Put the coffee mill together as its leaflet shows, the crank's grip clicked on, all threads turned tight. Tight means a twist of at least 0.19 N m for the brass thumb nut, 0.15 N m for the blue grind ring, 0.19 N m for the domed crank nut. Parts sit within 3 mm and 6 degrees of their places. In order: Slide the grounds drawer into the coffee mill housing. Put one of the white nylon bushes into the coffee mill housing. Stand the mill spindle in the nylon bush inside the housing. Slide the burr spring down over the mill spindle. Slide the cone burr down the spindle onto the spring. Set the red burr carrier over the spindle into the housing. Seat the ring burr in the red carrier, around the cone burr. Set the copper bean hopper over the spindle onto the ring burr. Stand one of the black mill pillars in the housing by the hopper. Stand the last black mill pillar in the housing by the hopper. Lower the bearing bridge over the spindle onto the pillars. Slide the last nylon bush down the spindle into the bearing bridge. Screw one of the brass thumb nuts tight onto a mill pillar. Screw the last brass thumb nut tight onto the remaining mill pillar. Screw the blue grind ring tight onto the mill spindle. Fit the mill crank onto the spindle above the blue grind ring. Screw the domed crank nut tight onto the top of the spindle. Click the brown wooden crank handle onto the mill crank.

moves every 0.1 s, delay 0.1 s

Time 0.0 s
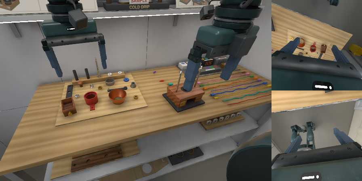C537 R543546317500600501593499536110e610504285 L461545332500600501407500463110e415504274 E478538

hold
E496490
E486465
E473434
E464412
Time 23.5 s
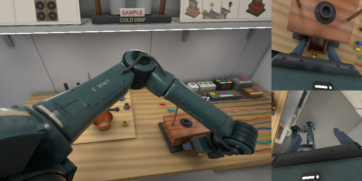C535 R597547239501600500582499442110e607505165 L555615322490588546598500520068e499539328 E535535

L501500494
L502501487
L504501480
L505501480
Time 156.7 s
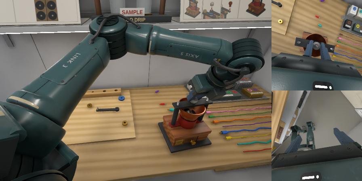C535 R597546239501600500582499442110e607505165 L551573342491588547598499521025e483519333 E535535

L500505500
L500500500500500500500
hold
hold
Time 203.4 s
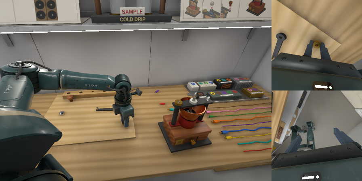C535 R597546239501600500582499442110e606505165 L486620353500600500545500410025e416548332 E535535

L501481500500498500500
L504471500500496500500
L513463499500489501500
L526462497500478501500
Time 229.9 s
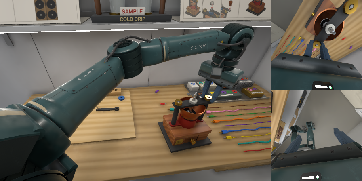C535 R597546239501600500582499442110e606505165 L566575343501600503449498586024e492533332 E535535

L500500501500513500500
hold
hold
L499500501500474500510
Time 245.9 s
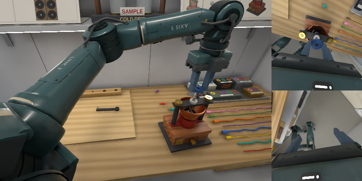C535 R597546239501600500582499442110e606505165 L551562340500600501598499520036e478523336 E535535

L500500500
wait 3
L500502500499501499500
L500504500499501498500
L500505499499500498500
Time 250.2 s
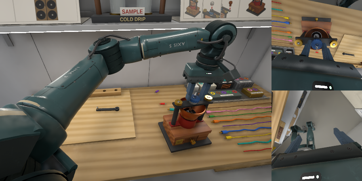C535 R597546239501600500582499442110e606505165 L551573340499600502400498508036e479533338 E535535

L500506500499558501500
L500505500499559501500
L500503500499559501500
L500500500500554501500
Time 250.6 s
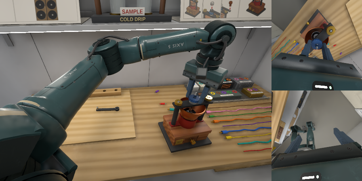C535 R597546239501600500582499442110e606505165 L551573340500600503440498580036e478534338 E535535

L500499500500535501500
L499499500500513500500
L499499500500502500500
hold
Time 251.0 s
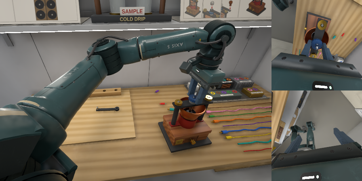C535 R597546239501600500582499442110e606505165 L551573340501600503478497597036e477534338 E535535

hold
L500500500500476500510
L500500500500451501500
L500500500500440501500e503494498
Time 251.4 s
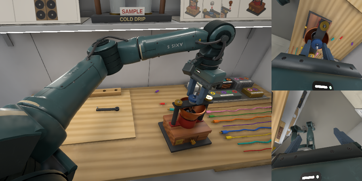C535 R597546239501600500582499442110e606505165 L551573340500600503455497589043e477534338 E535535

L500500499500441501500
L499500499501441500500
L499500500501440500500
L500500500500440500500
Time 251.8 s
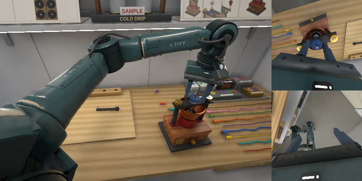C535 R597546239501600500582499442110e606505165 L551572340497600502401497511046e479532338 E535535

L500500499500441500500
L500500499501441501500
L500500500501441501500
L500501500500441500500
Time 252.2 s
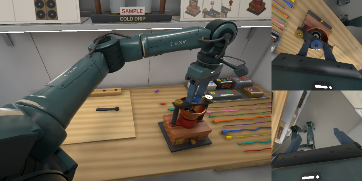C535 R597546239501600500582499442110e606505165 L551572340497600499421497439046e479532337 E535535

L500501500500441500500
L500500500501441500500
L501500500501440500500
L501500499500440500500
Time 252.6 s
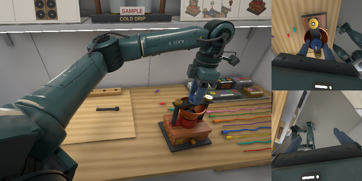C535 R597546239501600500582499442110e606505165 L551572340499600497496497400046e478531338 E535535

L500500500500440501500
L500500500501440501500
L500500500501441500500
L500500500501440500500
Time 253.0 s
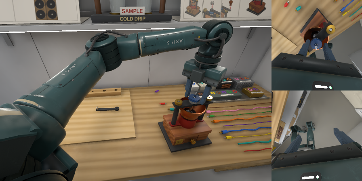C535 R597546239501600500582499442110e606505165 L551572340502600498582497443046e476531338 E535535

L501500501500441500500
L501500500500440500500e498494500
L500500500500441501500
L500500501500441501500
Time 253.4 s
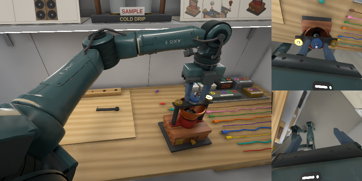C535 R597546239501600500582499442110e606505165 L551573340503600499599497516046e475530338 E535535

L500501501501440500500
L500500500501440500500
L499500500500444500500
L500500500500466500500
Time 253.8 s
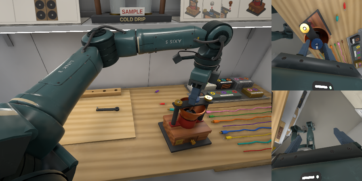C535 R597546239501600500582499442110e606505165 L551573340503600502551497586046e475528338 E535535

L500500500500487500500
hold
hold
L500500500500501500460
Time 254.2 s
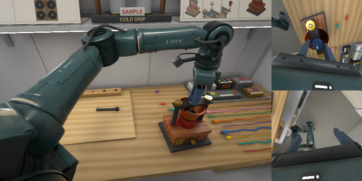C535 R597546239501600500582499442110e606505165 L551573340502600503531497595046e475527338 E535535

L500500500500501500460
L500500500500500500460
L500500500500500500490
L500501500500504500490
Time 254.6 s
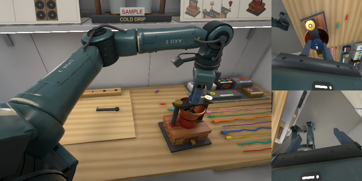C535 R597546239501600500582499442110e606505165 L551573340502600503532497595036e475527338 E535535

L500503500500525500490
L500506500499547500500
L500507500499557500500
L500507499500560500500
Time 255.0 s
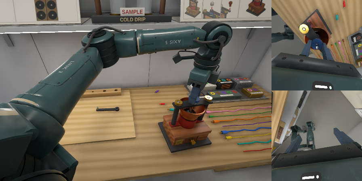C535 R597546239501600500582499442110e607505165 L551573340503600501570497571036e475528338 E535535

L500507500500561500500
L500507500499561500500
L500507500499561500500
L500507499499560500500
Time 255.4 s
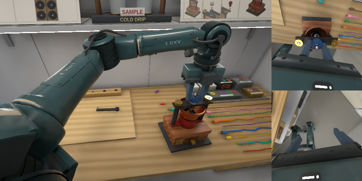C535 R597546239501600500582499442110e607505165 L551573340503600499600497491036e476530339 E535535

L500507499499560500500
L500507499499561500500
L500507499498562500500
L500507499498561500500
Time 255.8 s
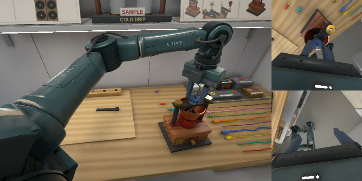C535 R597546239501600500582499442110e607505165 L551573340501600499556498417036e477532338 E535535

L500507499498560500500
L500507499498560500500
L500507499498560501500
L499507499498560501500
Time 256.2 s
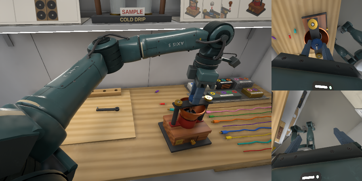C535 R597546239501600500582499442110e607505165 L551573340499600499471499404036e478533338 E535535

L499507499498560501500
L499507499498561501500
L499507499498561501500
L499507499499560502500
